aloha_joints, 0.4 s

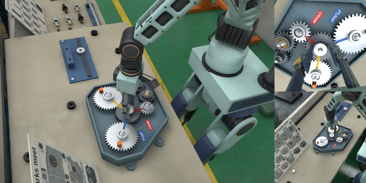R joints -41 27 -43 129 33 35 10, 391 20 86, -1 0 -100, 59 81 -1, 48. Torso joints 405. Base. Camera 605 551 828, -27 -60 -75, -94 34 7
[-0.715, 0.475, -0.748, 2.260, 0.572, 0.607, 0.169, 0.34, 0.405, 0.000, 0.000, 0.000]

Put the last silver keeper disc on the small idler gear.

[-0.755, 0.427, -0.806, 2.247, 0.503, 0.660, 0.217, 0.38, 0.405, 0.000, 0.000, 0.000]
